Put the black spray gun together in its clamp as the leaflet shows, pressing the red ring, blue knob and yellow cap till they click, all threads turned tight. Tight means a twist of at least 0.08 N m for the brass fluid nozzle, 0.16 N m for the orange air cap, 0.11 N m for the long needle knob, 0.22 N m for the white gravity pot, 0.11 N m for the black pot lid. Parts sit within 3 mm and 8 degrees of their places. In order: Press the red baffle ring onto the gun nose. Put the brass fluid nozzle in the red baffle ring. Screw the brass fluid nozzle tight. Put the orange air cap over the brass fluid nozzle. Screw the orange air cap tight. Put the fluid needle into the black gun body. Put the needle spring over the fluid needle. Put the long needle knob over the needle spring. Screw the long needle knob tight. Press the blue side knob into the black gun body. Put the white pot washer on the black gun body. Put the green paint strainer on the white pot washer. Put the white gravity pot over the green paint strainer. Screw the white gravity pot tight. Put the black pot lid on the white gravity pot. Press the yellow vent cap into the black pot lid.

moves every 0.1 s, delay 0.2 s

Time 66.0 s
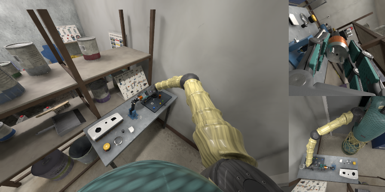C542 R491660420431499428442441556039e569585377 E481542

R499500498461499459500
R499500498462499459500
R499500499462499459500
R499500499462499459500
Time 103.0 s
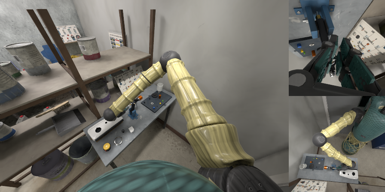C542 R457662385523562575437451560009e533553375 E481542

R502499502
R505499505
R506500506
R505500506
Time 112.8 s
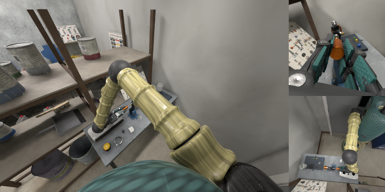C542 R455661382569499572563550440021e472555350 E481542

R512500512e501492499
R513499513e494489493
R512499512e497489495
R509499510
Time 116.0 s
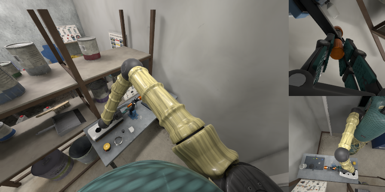C542 R462660390568501573464413535021e484556358 E481542

R501500500535500537500e500500500
R501500500535500537500e498501499
R501500499536500537500e498501499
R501500499536500537500e498501499
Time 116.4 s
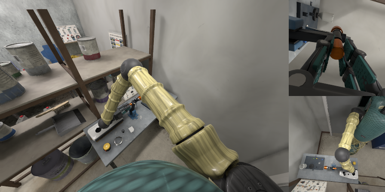C542 R462660390568500573517403484021e483556358 E481542

R500500499535500537500e498501499
R500500499535500537500e498501499
R500500499535500536500e497500498
R500500499530500532500e489494492
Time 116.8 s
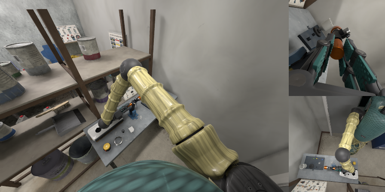C542 R462660390568500573562446442021e482556358 E481542

R500500499524500525500e487495491
R499500498515500515500
hold
hold
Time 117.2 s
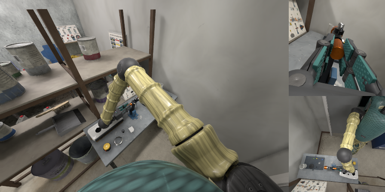C542 R462661390569500573573503431021e480554355 E481542

R500500499500500500513
hold
hold
hold
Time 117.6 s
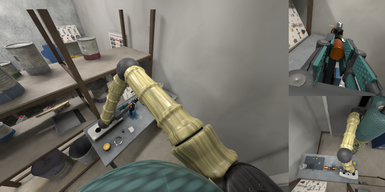C542 R462661390569500573572506431034e479555355 E481542

R500500500499500498500
R500499500487500487500
R500499501473500473500
R500499501466500465500
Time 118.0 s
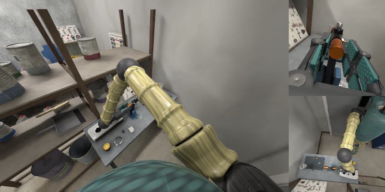C542 R462661390569500573573495431034e479554355 E481542

R500500500464500463500
R500500499464500462500
R500500500464500462500
R500499500464500462500
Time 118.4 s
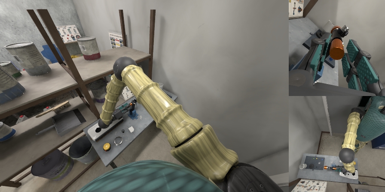C542 R462660390569500573556435448034e475552352 E481542

R500499500464500463500
R500500500465500463500
R500500499465500462500
R500500499464500462500
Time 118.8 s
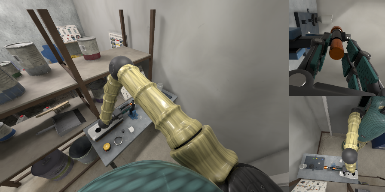C542 R463660390568500573500400501034e472550349 E481542

R500500500464501462500
R500499500464501462500
R500499500464500463500
R499500499464500463500
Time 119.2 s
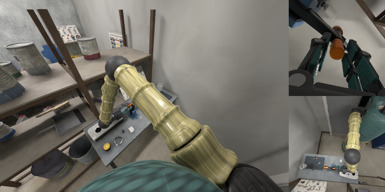C542 R463660390569500573454423544034e469549346 E481542

R500500499465500462500
R500500500465500462500
R500499501464500463500
R500499500464501462500
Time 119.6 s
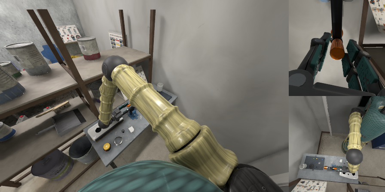C542 R463660390568500573427490568034e467548344 E481542

R500500499464500462500
R499501499464500462500
R500500500465500463500
R500500500470500468500e509504509
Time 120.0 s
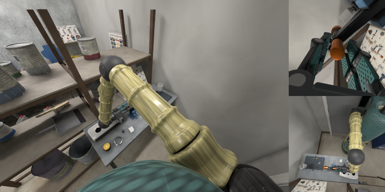C542 R462660390568500573448570549034e465547342 E481542

R500499500477500475466e513506513
R501500501486501486500
R500500500495500495500
hold
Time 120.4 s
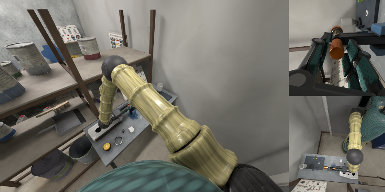C542 R462660390569501573479596519022e468548345 E481542

R500499499501500501500
R500499499512500513500
R500500499527500528500
R500499499534500536500
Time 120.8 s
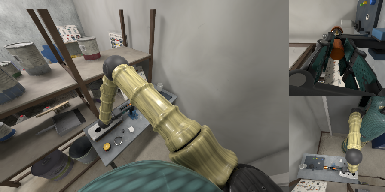C542 R463660390569501573478595520021e469548346 E481542

R500499499536500537500
R500499499536500537500
R500499499536500538500
R500499499536500538500
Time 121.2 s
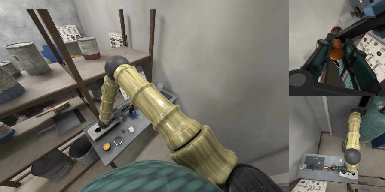C542 R463660390569500573438551559021e471549348 E481542

R500499499536500538500
R500499499536500538500
R500499499536500538500
R500499499536500537500
